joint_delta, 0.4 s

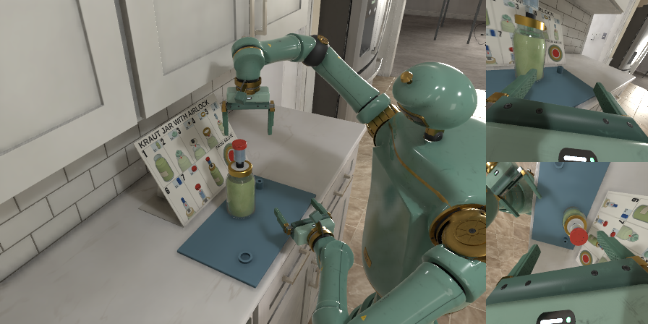R joints 140 36 -110 89 -97 119 99, 475 -203 1227, 1 0 -100, 100 0 1, 110. L joints 70 26 -107 125 121 42 93, 339 -121 1010, 34 -94 0, -94 -34 0, 110. Torso joints 331. Base. Camera 493 724 1730, 0 -84 -55, -100 1 -2

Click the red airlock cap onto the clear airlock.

R529509535600541491603500 L499500500498499499501500
